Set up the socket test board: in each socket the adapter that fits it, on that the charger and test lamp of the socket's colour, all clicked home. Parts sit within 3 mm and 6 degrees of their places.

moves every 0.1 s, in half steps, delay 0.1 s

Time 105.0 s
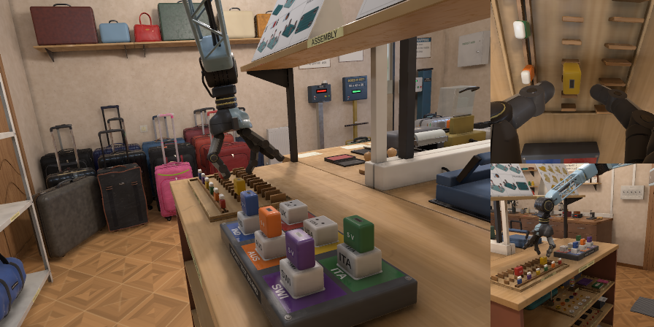C513 R486552468506600501595494530045t500465676i530622659m500534678r470624657e466420371

hold
R500510500t500503500i500502498m500496500
R500522500t500505500m500495500
R500534500m500495500
R502538501t500504500m500495500
R500534500t500504500m500495500
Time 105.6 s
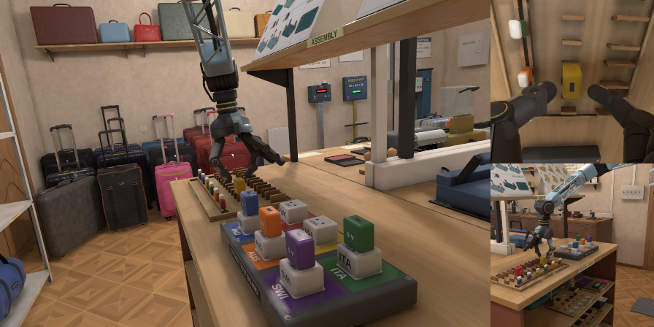C513 R486556468506600501595494530038t500469676i530622660m500529678r470624657e466422372

R500526500t500504500m500495500
R500514500t500504500m500495500
Rt500504500m500495500e499512497
Rt500504500m500495500
R498498499t500504500m500494500
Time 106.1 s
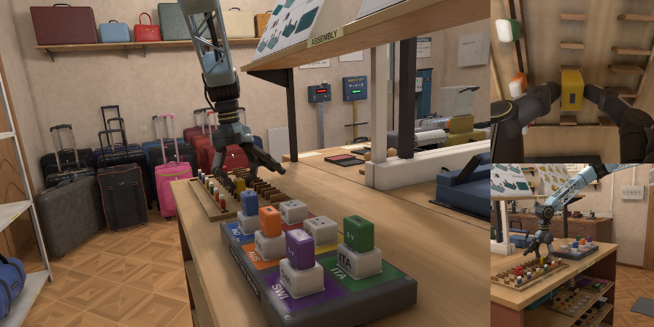C513 R486562468506600501595494530025t500474676i530621660m500522678r470624657e466427373

R499486502t500506498m500489496r500499501
R500472500t500521491i500499500m500466483r500495504
R505448489t500535482i500496503m500449466r500493506
R511432474t500539478i500493505m500446461r500492506
R526440444i500494504m500445461r500492506
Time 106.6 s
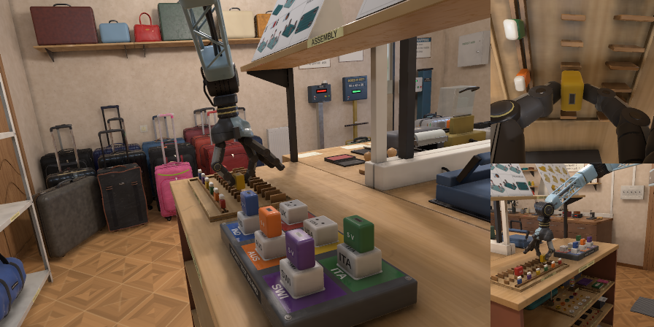C513 R487554466507600501595493530019t500477675i530615665m500519677r470619661e466420369

R538464414i500497502r500492506e494472419
R545480397t500537480i500499500r500492505
R545484395r500492505
R546482398r500492505
R545486397i500504497r500492505e482484420
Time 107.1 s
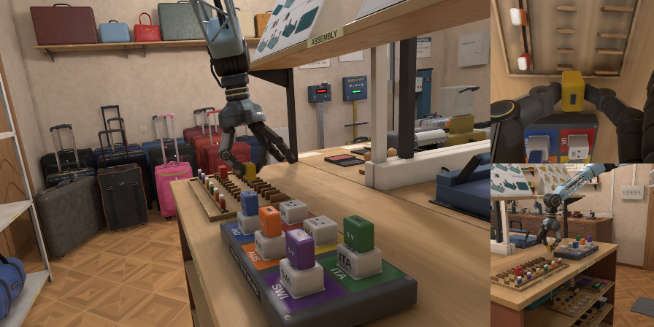C513 R495546446507600502595493530018t500478674i530604673m500519677r470609668e464414352

R545486395r500492504
R547486396r500492504
R546486398r500493503
R545484400e474492431
R545484397e474494436
